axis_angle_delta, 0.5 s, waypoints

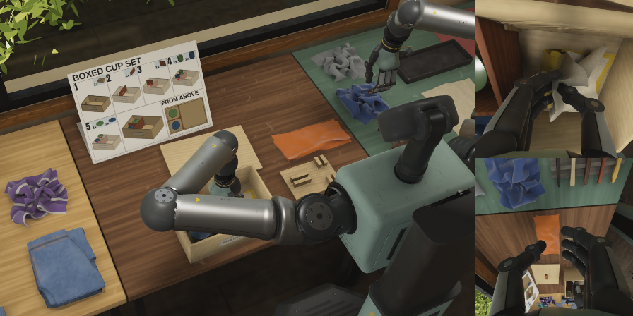R 501 -250 245, 0 14 -99, -100 -1 0, 24, tips 0 -22 145, 23 20 146, 0 20 146, -23 20 147. L 371 306 50, 1 -8 -100, 1 -100 8, 1, tips 0 12 144, 23 2 145, 0 -6 148, -23 0 145. Base. Camera -522 776 1554, 55 -30 -78, -42 -91 5

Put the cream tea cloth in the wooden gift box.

right position: 0.0 0.0 0.0; gripper: 2.5; thumb: 0.0 -0.1 0.0; index: 0.0 0.0 0.0; middle: 0.0 0.1 0.0; ring: 0.0 0.0 0.0
left position: -0.1 0.3 -0.1; rotation: 0.96 0.28 0.00 1.0; gripper: 0.0; thumb: 0.0 -0.5 -0.2; index: 0.0 0.1 0.0; middle: 0.0 0.7 -0.3; ring: 0.0 0.0 0.0
base: 0.0 0.0 0.0
